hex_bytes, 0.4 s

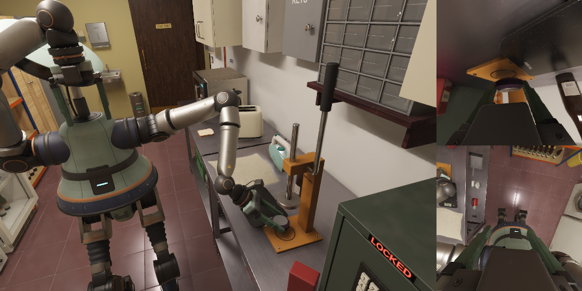R -346 216 582, 0 100 0, -94 0 -35, 80. L 170 621 590, 78 61 -14, 17 1 98, 57. Camera 668, -3 48 88, 100 6 0

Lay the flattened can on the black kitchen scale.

8008008008008008000008A0A146CD57A81D60B5B9
